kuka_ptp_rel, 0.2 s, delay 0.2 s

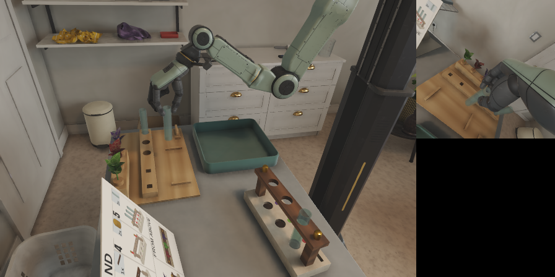R joints -13 18 106 7 -87 -11, 642 173 240, 1 0 -100, 90 43 1, 20, tips 20 35 148, 30 74 150, 7 74 149, -13 51 68. Torso joints 767. Base. Camera 459 975 671, 4 -83 -56, -100 -7 3

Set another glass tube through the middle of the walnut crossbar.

PTP_REL {A1 -4.16, A2 -2.31, A3 4.98, A4 -0.59, A5 -2.60, A6 1.85}
GRIP(5.2)
